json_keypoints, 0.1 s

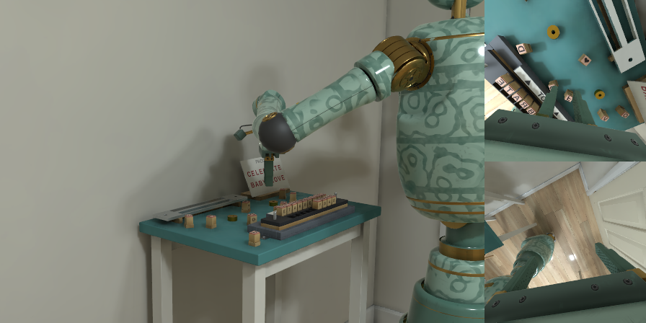R 339 -457 342, 0 0 -100, 0 -100 0, 110. L 434 300 100, -1 0 -100, 81 -58 0, 30. Base. Camera -804 1380 438, 77 -61 -17, -62 -78 1
{"right": {"points": [338.8, -457.1, 462.4, 338.6, -392.4, 342.2, 339.2, -522.4, 342.5]}, "left": {"points": [435.2, 300.0, 220.0, 454.6, 285.1, 99.9, 414.1, 314.2, 100.1]}, "base": [0.0, 0.0, 0.000]}

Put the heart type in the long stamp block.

{"right": {"points": [338.7, -457.2, 462.3, 338.5, -392.4, 342.1, 339.1, -522.4, 342.4]}, "left": {"points": [459.4, 311.0, 219.7, 483.7, 306.3, 99.7, 434.7, 315.5, 99.8]}}
